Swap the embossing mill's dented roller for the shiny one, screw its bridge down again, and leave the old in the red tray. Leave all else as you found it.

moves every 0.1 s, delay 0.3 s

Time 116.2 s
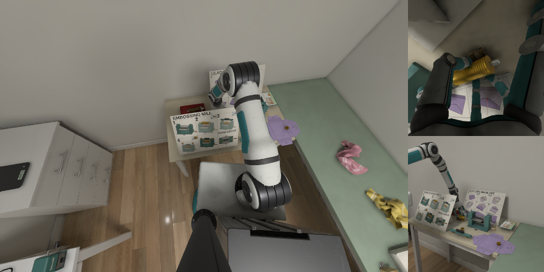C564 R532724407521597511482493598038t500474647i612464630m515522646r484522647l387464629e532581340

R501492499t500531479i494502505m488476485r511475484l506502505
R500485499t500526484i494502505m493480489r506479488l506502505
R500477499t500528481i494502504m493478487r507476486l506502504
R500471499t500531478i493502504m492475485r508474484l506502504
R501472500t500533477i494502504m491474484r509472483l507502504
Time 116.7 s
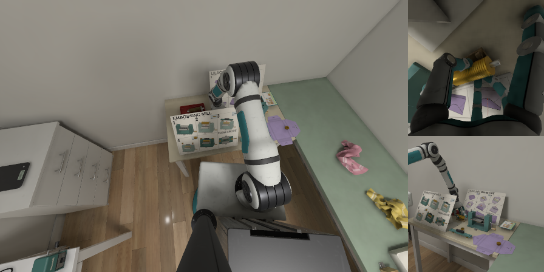C564 R532723407521597511482493598030t500476645i605466636m510520644r491520645l395466636e532581339

R501477499i493502504m492474484r508472483l507502504
R501483499i494502503m492473484r507472483l506502504
R501488499i496501502m493473484l505502503
R501493499i497501501r506471483
Ri497501501m494473484l501500500
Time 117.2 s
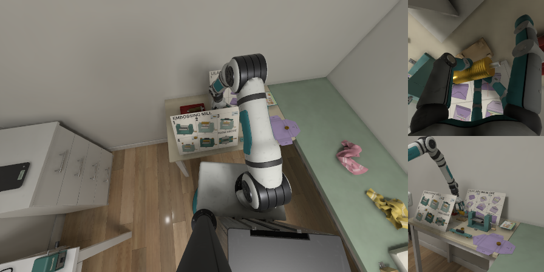C564 R532711407521597511482493598029t500476645i596469642m510520644r491520645l404469642e533572335

hold
Rm495473484r505471483l501500500
R501497500
R506492502499500499500m496473485r504471484l502501501
R513485506499500498500
R521477511498500497500t500533476r503471484
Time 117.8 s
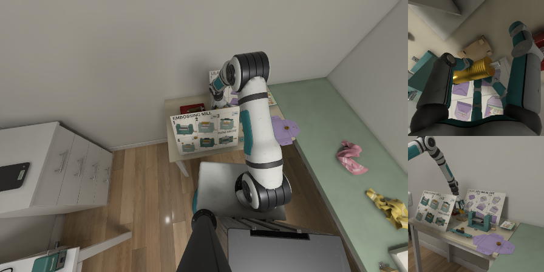C564 R532708407521597511482493598029t500476645i589471645m510520644r491519645l409470644e533570334

R528471514497500496500
R533468516497500496500m497473485r502471484
R537468514497500496500
R541471509497500496500m498473486r501471484
R544475503497500496500
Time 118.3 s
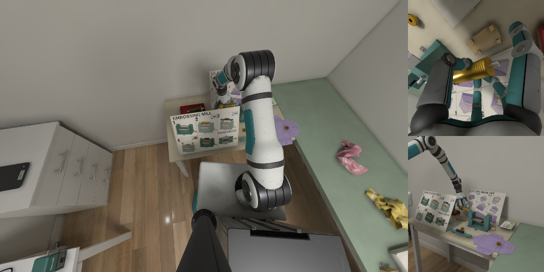C564 R540700412525597507481497598029t500475645i589471645m510519644r490519645l411471645e537568334

R547481496498500496500m499473486r500470484
R548487490499500497500
R548491485499500498500m500473486r499470485
R547494483
R542502485499500498500
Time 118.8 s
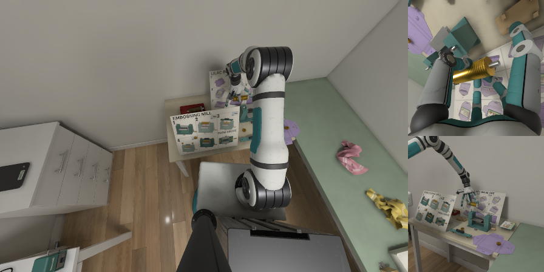C564 R563686415531595502481504598029t500475645i589471645m510519644r490519645l411471645e547565332

R534509488m501473487r498470485
R521517491
R509520495
R502517498m503473487r497470485
R500510499
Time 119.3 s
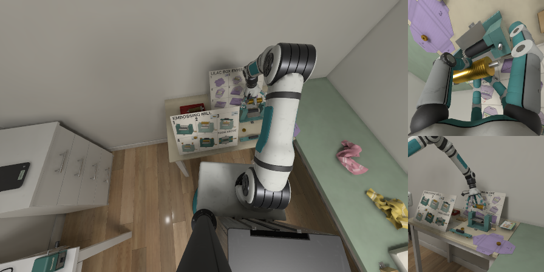C564 R586687408533594501481506598029t500475645i589471645m511519644r490519645l411471645e557562330

R501503499t500535475r496470485
hold
Rm504473487r495470485
hold
hold
